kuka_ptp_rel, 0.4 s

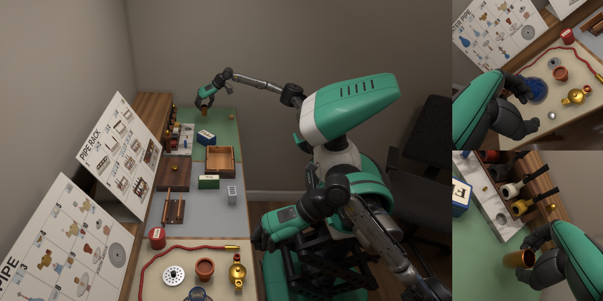R joints 113 88 -86 77 -85 61 145, 553 -606 114, 10 -24 -96, 95 31 2, 26, tips 15 26 124, 24 67 126, 7 66 125, -10 43 56, -22 42 51. L joints 110 101 -46 128 102 -95 30, 374 360 262, 0 0 -100, -100 -1 0, 31, tips 15 -24 124, 23 -70 125, 6 -70 125, -10 -41 66, -21 -39 59. Torso joints 131. Base. Camera 533 805 867, -6 -80 -59, -100 4 5

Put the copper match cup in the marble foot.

R: PTP_REL {A1 1.76, A2 -9.93, A3 -5.55, A4 -5.48, A5 4.27, A6 -2.86, A7 -4.14}
R: GRIP(10.8)
L: PTP_REL {A1 0.11, A2 -0.17, A3 0.23, A4 -0.10, A5 0.06, A6 -0.27, A7 0.06}
SET_torso({t1 -0.9})
